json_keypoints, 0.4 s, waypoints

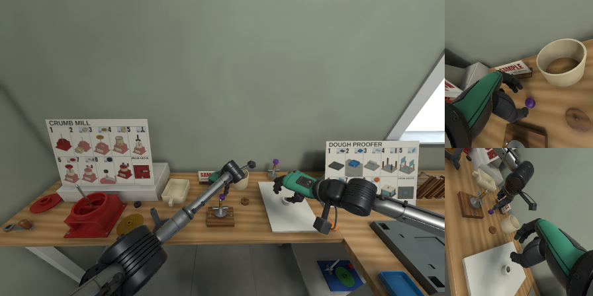R 464 -226 173, 38 -1 -93, 69 67 28, 29, tips 15 25 124, 24 69 125, 7 69 126, -9 40 66, -21 39 59. L 593 -6 61, 0 -1 -100, -86 -51 0, 44, tips 15 -17 124, 24 -77 125, 6 -76 125, -10 -40 66, -22 -39 59. Base. Camera 115 -2 596, 84 -1 -54, -1 -100 0
{"right": {"points": [419.2, -225.0, 283.7, 447.4, -242.0, 165.8, 481.1, -209.3, 179.3], "thumb": [15.1, 25.0, 124.4], "index": [24.1, 68.8, 125.3], "middle": [6.5, 68.9, 125.6], "ring": [-9.5, 40.1, 66.0], "little": [-21.4, 39.1, 59.4]}, "left": {"points": [592.6, -5.6, 180.9, 565.3, -22.9, 60.9, 620.6, 9.9, 60.8], "thumb": [14.5, -17.3, 124.4], "index": [23.8, -76.7, 125.3], "middle": [6.2, -76.4, 125.3], "ring": [-10.2, -40.4, 66.2], "little": [-21.7, -39.0, 59.4]}, "base": [0.0, 0.0, 0.000]}

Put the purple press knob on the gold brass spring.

{"right": {"points": [419.1, -225.0, 283.8, 447.3, -242.0, 165.8, 481.1, -209.2, 179.3], "thumb": [15.3, 24.3, 124.4], "index": [24.1, 68.2, 125.4], "middle": [6.5, 69.6, 125.7], "ring": [-9.6, 40.1, 65.5], "little": [-21.6, 39.7, 59.2]}, "left": {"points": [588.6, -7.5, 138.6, 561.2, -24.9, 18.7, 616.8, 8.1, 18.6], "thumb": [14.6, -17.0, 124.4], "index": [23.7, -76.5, 125.3], "middle": [6.2, -76.6, 124.9], "ring": [-10.3, -40.5, 65.7], "little": [-21.0, -38.9, 59.2]}}
